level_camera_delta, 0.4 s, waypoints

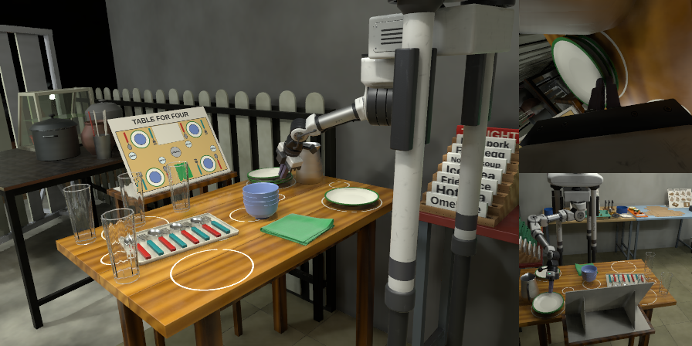R 67 424 1505, -27 83 49, 41 56 -73, 5. Base. Camera 1216, -1 27 96, 100 5 0

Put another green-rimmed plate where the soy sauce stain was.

R497442489523495515495 B500500500
